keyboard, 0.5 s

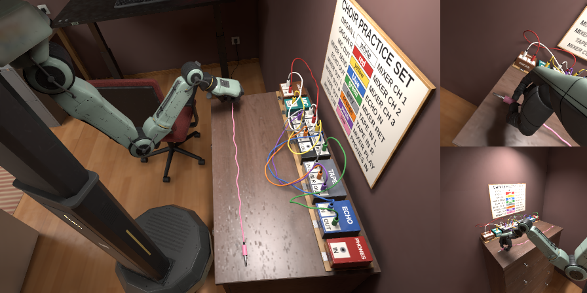R -43 756 906, 3 97 24, 100 -5 7, 0, tips 23 44 128, 25 69 130, 8 54 76, -13 51 68. Base. Camera 797, -9 76 65, 99 12 0

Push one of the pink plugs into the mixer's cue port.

> d43 r59 s42 k6 q14 l12
